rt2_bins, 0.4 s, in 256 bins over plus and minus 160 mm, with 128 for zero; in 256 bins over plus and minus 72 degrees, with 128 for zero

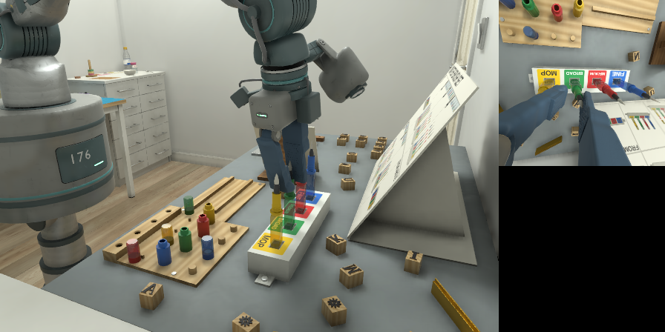R 750 -102 126, 5 18 -98, 24 95 19, 25. Base. Camera 915 -613 336, -40 85 -34, 91 42 -2

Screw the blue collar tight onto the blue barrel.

0 128 129 144 128 128 128 183 128 128 128
